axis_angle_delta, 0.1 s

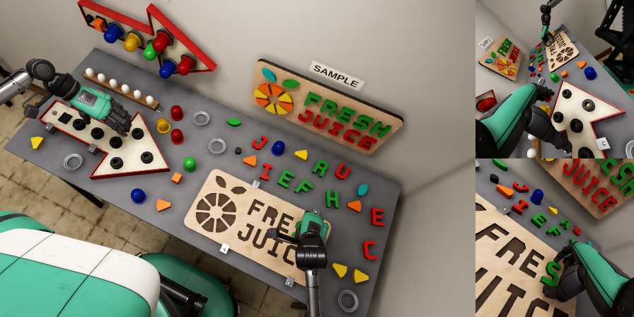R 437 -297 25, 2 0 -100, 100 0 2, 36, tips 15 13 124, 15 83 125, 6 45 63, -10 44 56, -22 41 51. L 423 346 146, 1 -1 -100, -17 99 -1, 96, tips 15 12 123, 21 -106 124, 4 -106 125, -13 -107 122, -28 -104 102. Base. Camera 158 -150 960, 39 12 -91, 43 -90 7

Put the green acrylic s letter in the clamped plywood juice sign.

right position: 0.0 0.0 0.5; rotation: -0.02 -1.00 0.07 0.1; gripper: 4.7; thumb: 0.0 -0.9 0.0; index: 0.0 0.6 0.0; middle: 0.0 -0.1 0.6; ring: 0.0 -0.2 0.4; little: 0.0 -0.1 0.3
left position: 0.0 0.0 0.0
base: 0.0 0.0 0.0
